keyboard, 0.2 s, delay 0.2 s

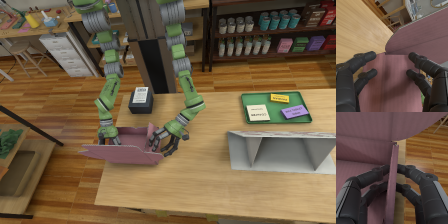R -407 800 306, -5 70 -71, -99 -10 -3, 3, tips 19 -8 143, 18 11 144, -18 5 142, -18 -13 144. L -142 718 285, -68 41 -61, -54 -84 4, 56, tips 18 37 147, 18 -36 146, -18 -36 146, -18 36 147. Base. Camera 829, -12 83 55, 99 14 0

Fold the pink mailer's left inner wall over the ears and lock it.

R> l1 x3 L> a11 f7 w1 k2 q1 l10
